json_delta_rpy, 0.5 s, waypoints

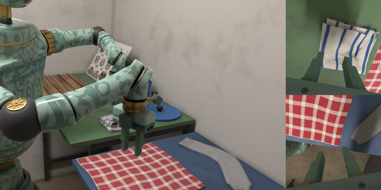R 569 -175 137, 0 0 -100, 90 -44 0, 36. L 402 285 83, 0 0 -100, 61 -79 -1, 38. Base. Camera 692 -869 537, -14 94 -32, 98 17 7

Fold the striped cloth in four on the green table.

{"right": {"position": {"x": 0.2, "y": -0.1, "z": -0.2}}, "left": {"position": {"x": 39.1, "y": -54.9, "z": -15.3}, "rotation": {"roll": -0.1, "pitch": -0.1, "yaw": 0.0}}}
